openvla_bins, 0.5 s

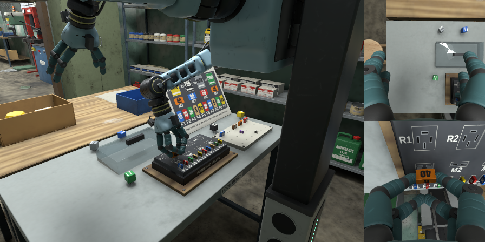R -15 101 785, 33 93 18, 65 -36 66, 22, tips 18 -17 130, 19 21 131, -19 5 126, -19 -5 126. L -286 -141 660, -34 71 62, 67 -29 69, 112, tips 19 66 131, 19 -66 131, -19 -66 131, -19 66 131. Base. Camera 491, 0 -92 -38

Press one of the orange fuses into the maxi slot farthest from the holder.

129 133 129 128 128 128 16 128 128 128 128 128 128 128 128 128 128 128 128 128 128 128 128 128 128 255 128 128 128 128 128 128 128 128 128 128 128 128 128 128 128
